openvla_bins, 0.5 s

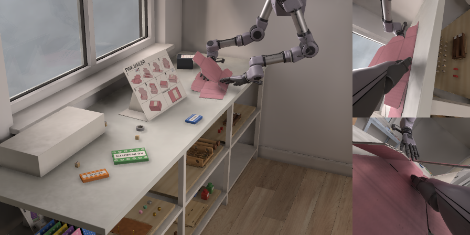R 218 -233 3120, -16 97 16, -11 15 -98, 29, tips 56 104 74, 30 143 97, 5 153 101, -20 145 97, -45 123 84. L 327 -145 2837, -50 82 29, 43 53 -74, 30, tips 56 -103 74, 30 -144 97, 5 -153 102, -20 -145 97, -44 -122 86. Base. Camera 1793, 1 -91 -41

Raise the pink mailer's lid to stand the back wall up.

128 128 128 128 128 128 37 128 128 128 127 127 129 128 127 129 128 128 128 128 128 128 179 110 110 156 137 120 53 128 128 128 128 128 128 128 125 126 128 128 128 128 128 128 128 128 128
